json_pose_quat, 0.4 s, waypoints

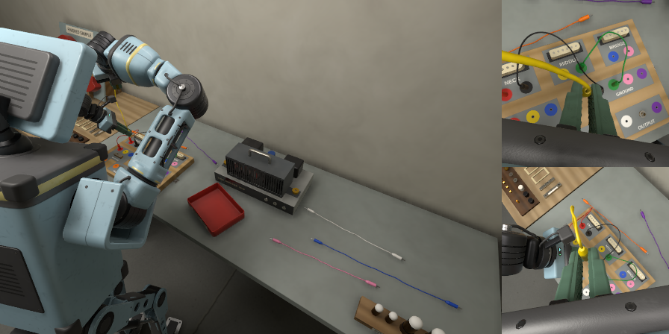R 506 8 419, 44 39 -80, 66 -75 0, 9. L 521 55 187, 34 -47 -81, -81 -59 0, 9. Base. Camera -276 -650 864, 70 14 -70, 19 -98 -1
{"right": {"position": [0.506, 0.008, 0.419], "rotation": [0.112, -0.888, -0.337, -0.292], "gripper": 0.009}, "left": {"position": [0.521, 0.055, 0.187], "rotation": [0.137, 0.849, -0.432, 0.272], "gripper": 0.009}, "base": [0.000, 0.000, 0.000]}

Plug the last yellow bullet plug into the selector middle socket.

{"right": {"position": [0.559, 0.033, 0.262], "rotation": [0.106, -0.894, -0.255, -0.352], "gripper": 0.000}, "left": {"position": [0.544, 0.124, 0.151], "rotation": [0.132, 0.859, -0.411, 0.275], "gripper": 0.000}}
